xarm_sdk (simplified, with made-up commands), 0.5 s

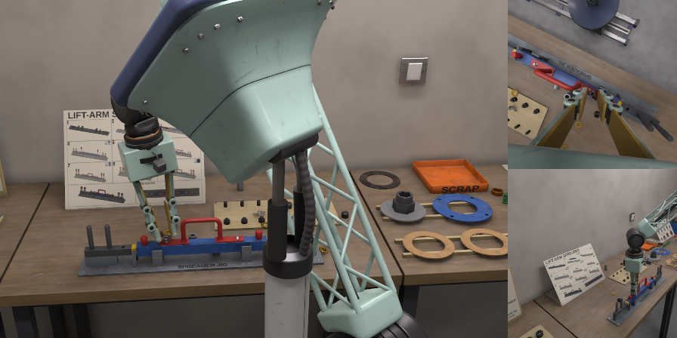R 731 52 97, -6 -11 -99, 16 98 -11, 27. Base. Camera -490 549 869, 77 -48 -42, -53 -85 0
arm.set_servo_cartesian([731.2, 51.6, 96.9, -173.5, -2.2, 170.4])
arm.set_gripper_position(132)
base.move(0.0, 0.0, 0.0)

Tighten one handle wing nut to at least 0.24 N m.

arm.set_servo_cartesian([730.0, 48.8, 96.0, -179.5, -0.2, 156.4])
arm.set_gripper_position(41)
base.move(0.2, -0.1, 0.0)
